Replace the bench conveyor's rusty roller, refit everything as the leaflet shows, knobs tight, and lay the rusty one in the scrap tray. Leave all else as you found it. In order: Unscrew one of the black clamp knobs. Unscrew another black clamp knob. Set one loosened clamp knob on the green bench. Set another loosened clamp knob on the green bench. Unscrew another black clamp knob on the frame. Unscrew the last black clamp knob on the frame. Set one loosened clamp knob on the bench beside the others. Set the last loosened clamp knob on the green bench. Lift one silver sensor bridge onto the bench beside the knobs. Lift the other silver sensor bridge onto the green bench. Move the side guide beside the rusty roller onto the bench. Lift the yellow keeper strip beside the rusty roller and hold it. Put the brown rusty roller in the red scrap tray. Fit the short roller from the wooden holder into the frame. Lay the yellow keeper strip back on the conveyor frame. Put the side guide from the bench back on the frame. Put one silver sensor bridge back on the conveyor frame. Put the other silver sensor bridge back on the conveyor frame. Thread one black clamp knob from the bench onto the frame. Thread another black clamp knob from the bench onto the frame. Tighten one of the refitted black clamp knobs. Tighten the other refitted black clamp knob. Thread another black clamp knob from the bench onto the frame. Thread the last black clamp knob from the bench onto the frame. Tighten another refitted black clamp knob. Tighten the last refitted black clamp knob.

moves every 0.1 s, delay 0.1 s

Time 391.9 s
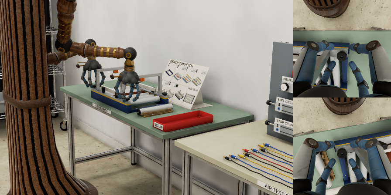C514 R470664919493599511538493592070t500456679i545500679m500545679r455500679e373581927 L407664999507599490403509522068t500544679i545500679m500456679r453500679e319610959

Rt500505500i495500500m500495500r505500500 Lt500496500i495500500m500505500r504500500
Rt500505500i495500500m500495500r505500500 Lt500496500i495500500m500505500r504500500
Rt500505500i495500500m500495500r505500500 Lt500496500i495500500m500505500r504500500
Rt500505500i495500500m500495500r505500500 Lt500496500i495500500m500505500r504500500
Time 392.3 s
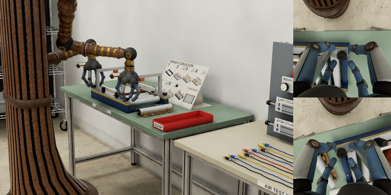C514 R470664919492599511543493590056t500463679i538500679m500539679r462500679e373579929 L407664999506599490403509522056t500538679i539500679m500463679r459500679e320610959

Rt500505500i495500500m500495500r505500500 L500500499t500496500i495500500m500505500r504500500
Rt500505500i495500500m500495500r505500500 Lt500496500i495500500m500505500r504500500
Rt500505500i495500500m500495500r505500500 Lt500496500i495500500m500505500r504500500
Rt500505500i495500500m500495500r505500500 Lt500496500i495500500m500505500r504500500
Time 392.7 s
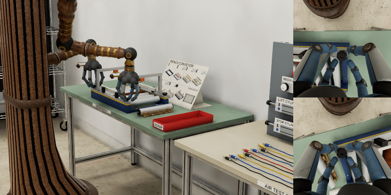C514 R470664919492599511543493590046t500469679i534500679m500534679r466500679e374580929 L407664999506599490403509522046t500534679i534500679m500467679r463500679e320610959

Rt500505500i495500500m500495500r505500500 Lt500496500i495500500m500505500r504500500
Rt500505500i495500500m500495500r505500500 Lt500496500i495500500m500505500r504500500
Rt500505500i495500500m500494500r505500500 Lt500496500i495500500m500505500r504500500
Rt500499500i495500500m500494500r505500500 Lt500496500i495500500m500505500r505500500
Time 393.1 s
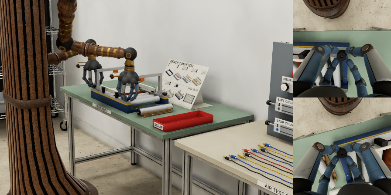C514 R470664919492599511543493590035t500474679i528500679m500528679r472500679e374580929 L407664999506599490403509522036t500529679i528500679m500473679r467500679e320610959

R500501499499500499500t500499500i495500500m500494500r505500500 Lt500496500i495500500m500505500r505500500
Ri495500500m500494500r503500500 Lt500496500i494500499m500500499r505500500
Ri499500499m500497499r500500499 Lt500496500i499500499m500500499r505500500
Rt500505498i493500497m500494497r507500497 Lt500498500r505500500
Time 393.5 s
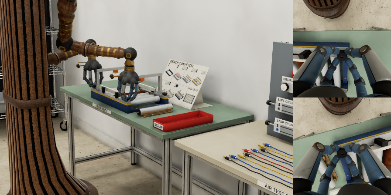C514 R470664919493599511543493590030t500473679i524500680m500523680r475500680e373580929 L407664999507599490403509522030t500524679i524500679m500475679r473500679e320610959

R500501499499498499500t500509496i488500494m500489494r512500494 L500499499500498500500t500501500r505500500
R500500499500491498500t500511495i484501492m500485492r517500492 L500499499500491501500r505500500
R499500499500484498500t500510495 L500499499499485502500t500496498i495500498m500505498r504500498
R499500499500482497500 L500499498499483502500t500491496i489500495m500511495r509500494
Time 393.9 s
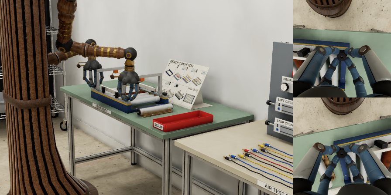C514 R470664919493599511534492594027t500475679i523499679m500522679r477500679e373581927 L407664999507599490401508513031t500524679i525500679m500474679r476500680e320610959

R500499499501484497500 L500498498499485502500t500490495i486500493m500514493r512500492
R500496499501490498500 L500496498500491501500t500490496i485500493m500515493r513500493
R499492499500496499500 L500494499501496501500t500491496
R499489499500498499500t500508496i489501494m499489494r511500494 L500493499500498500500
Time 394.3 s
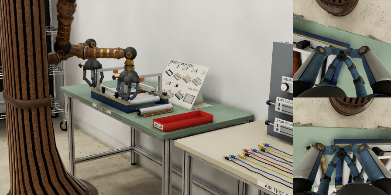C514 R470662919493599511515491598027t500475679i523500679m501522679r477500679e371585921 L407662999506599490400506494026t500522678i523500678m499476678r477501678e320610958

R503488497500497499500t500507497i490501495m499491495r510499495 L500491500500498500500i486501493m501514493r513499494
R511487491500497500500 L499486502500497501500
R521489483m499490495r511499495 L500484507
R533495474e537512496 L501491518500503500500
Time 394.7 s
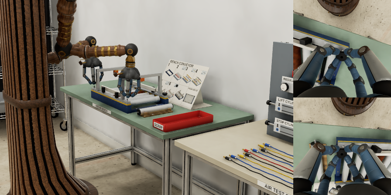C514 R475657916493599510511491599027t500475679i523500679m500522678r476500679e376588920 L407657999507599490401506490026t500522678i523500678m500476678r477500678e323611959

R540500470500502500500m499491495 L501498529500507499500
R542502468500503500500r511500495 L501500537501508499500
R541502468500502500500t500508496i489501495m500490495r512500494 L500501540502509499500
R540502469501502500500t500509495i488501494m500488494r514500493 L499502539502510499500
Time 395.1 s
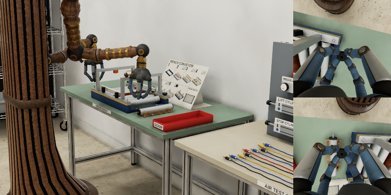C514 R493657903492599509514492599027t500475679i523500679m500522678r476500679e396594915 L407657999507599489400507503026t500522678i523500678m500476678r477500678e335611962

R539501470501503499500t500510495i486501493m499486493r515499492 L499503538501510500500
R538501471500503499500 L500508534501509500500
R536502472500503499500 L500513531502507499500
R533511474 L499523522502505499500
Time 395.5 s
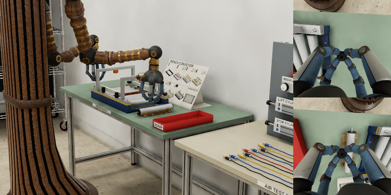C514 R508658891491599510517492598027t500476678i523500679m500522678r477500678e411596910 L408660999506599488401508515026t500522678i523500678m500476678r477500678e346609967

R531522477501502498500 L499531511502503500500
R521532484 L499533504t500490495r512498494
R508539493500501498500e507502492 L498531500
R501537499e500503495 L498526499
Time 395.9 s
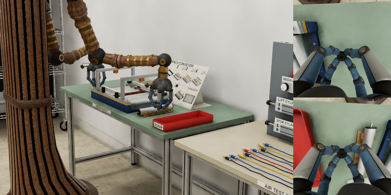C514 R519670883492599511520491598027t500476678i523500679m500522678r477500678e425596904 L408674999506599489402508519026t500522678i523500678m500476678r477500678e349609969

R499530501e499503495 L498521499
R499523501e500502496 L499516499
R499516501 L500511499
R499509500 L500506499
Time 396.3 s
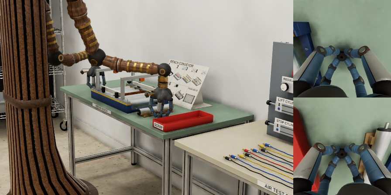C514 R520683883493599510520491598027t500476678i523500679m500522678r477500678e425597902 L407683999506599490402508519026t500522678i523500678m500476678r477500678e349609969

R499503500
hold
hold
Rt500505498i491500496m499491496r509499496 Lt500494497i491501496m500509496r507500497
Rt500501499i498500499m500498499r502500499 Lt500499499i498500499m500502499r501500499
